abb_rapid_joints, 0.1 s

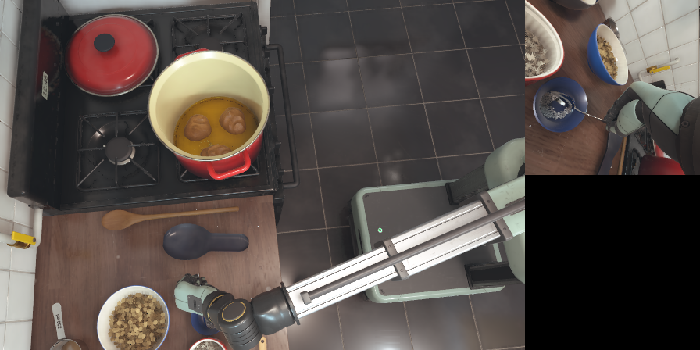R joints -17 86 181 181 -40 -63 21, 878 125 61, -6 -49 -87, 100 -6 -3, 0, tips 14 40 124, 24 50 126, 5 53 125, -11 43 56. Torso joints 700. Camera 739 177 1059, -4 -29 -96, -100 10 1
MoveAbsJ [-16.7,86.5,181.1,181.1,-39.9,-63.2,21.0], vmax, fine, tool0;
g_MoveTo 0.0;
Set_thumb [13.5,39.9,124.2];
Set_index [23.6,49.9,125.5];
Set_middle [5.5,52.7,125.4];
Set_ring [-10.7,42.8,55.5];
Set_torso [700.3];

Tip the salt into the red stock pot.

MoveAbsJ [-15.5,86.8,182.8,182.8,-34.0,-59.6,10.5], vmax, fine, tool0;
Set_thumb [15.4,57.0,117.9];
Set_index [20.9,40.2,121.5];
Set_middle [5.4,43.5,120.2];
Set_ring [-10.2,42.4,55.7];
